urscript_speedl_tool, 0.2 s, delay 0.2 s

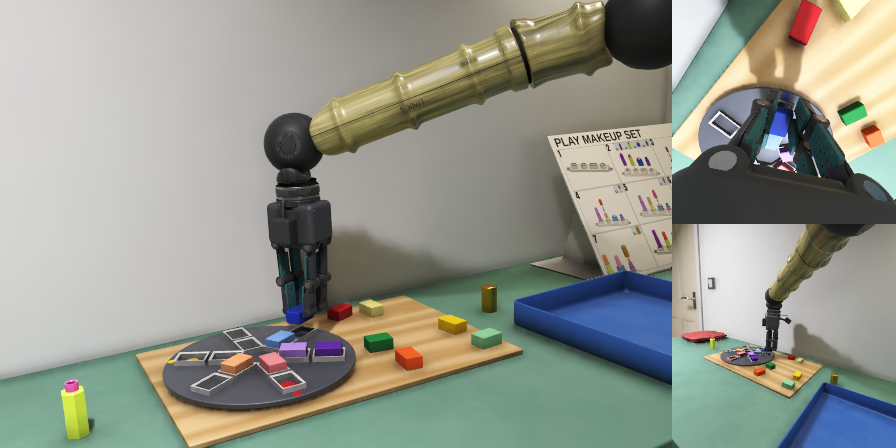R -61 300 928, 1 100 -1, 85 -1 -53, 23. Camera 371, -1 20 98, 100 5 0

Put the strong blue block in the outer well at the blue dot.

speedl(in_tool([0.000, -0.002, 0.022, 0.00, 0.00, 0.00]), a=5)
rq_move(224)
